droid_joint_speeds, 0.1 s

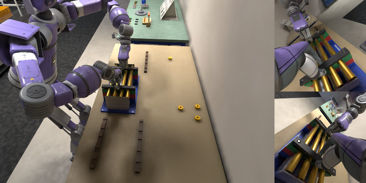R joints 100 60 -91 123 84 -41 -34, 425 -94 137, 27 4 -96, 2 100 5, 6, tips 15 31 124, 16 60 125, 7 45 63, -10 43 55. L joints 121 50 -114 111 114 -41 -48, 428 85 137, 3 0 -100, 4 100 0, 7, tips 17 -31 124, 17 -60 125, 7 -45 63, -10 -43 55. Torso joints 446. Base. Camera 592 -824 784, -6 73 -68, 100 8 0

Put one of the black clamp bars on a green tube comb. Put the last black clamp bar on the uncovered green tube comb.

[0.00, 0.03, 0.00, 0.03, -0.01, 0.00, 0.00, 1.00, 0.012, -0.003, 0.003, 0.000, 0.000, 0.000, 0.000, 0.000, 0.000, 0.000, 0.000, 0.000, 0.01, 0.01, -0.01, 0.04, -0.03, 0.02, 0.04, 1.00, 0.000, 0.000, 0.000, 0.000, 0.000, 0.000, 0.000, 0.000, 0.000, 0.000, 0.000, 0.000, 0.000, 0.000, 0.000, 0.00]
